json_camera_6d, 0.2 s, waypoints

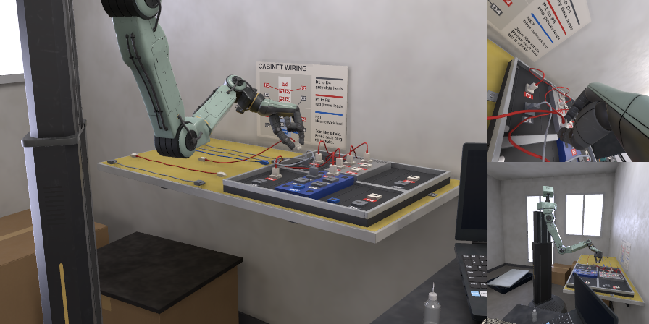R 168 -65 1909, 39 92 -6, 91 -38 15, 5, tips 19 40 148, 21 73 151, 8 54 76, -14 52 67. Base. Camera 531, -2 -97 -24
{"arm": {"position": [0.168, -0.065, 1.909], "rotation": [-0.115, 0.112, 0.987, 0.913, -0.379, 0.150], "gripper": 0.005, "thumb": [0.019, 0.040, 0.148], "index": [0.021, 0.073, 0.151], "middle": [0.008, 0.054, 0.076], "ring": [-0.014, 0.052, 0.067]}, "base": [0.000, 0.000, 0.000]}

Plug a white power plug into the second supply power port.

{"arm": {"position": [0.191, -0.072, 1.891], "rotation": [-0.037, -0.022, 0.999, 0.930, -0.366, 0.026], "gripper": 0.000, "thumb": [0.020, 0.049, 0.146], "index": [0.022, 0.064, 0.148], "middle": [0.008, 0.054, 0.076], "ring": [-0.014, 0.052, 0.067]}, "base": [0.000, 0.000, 0.000]}
